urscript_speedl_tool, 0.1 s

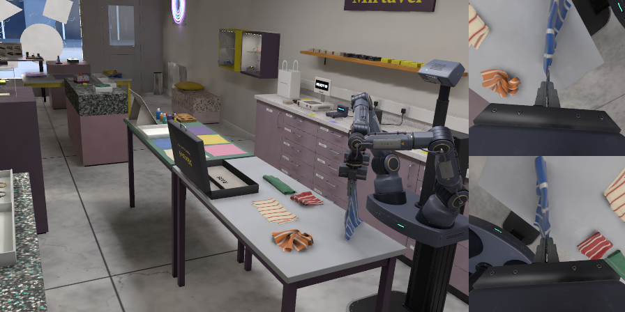R 582 702 1956, 0 100 0, -94 0 33, 2. L 516 703 1768, 0 100 0, 95 0 -32, 2. Base. Camera 1774, 1 30 95, 100 -4 0

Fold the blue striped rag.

speedl(in_tool([-0.014, 0.012, -0.048, 0.02, 0.02, -0.58]), a=5) # right
rq_move(255) # right
speedl(in_tool([0.017, 0.102, -0.048, -0.02, 0.01, -0.52]), a=5) # left
rq_move(255) # left
set_base([0.000, 0.000, 0.00])
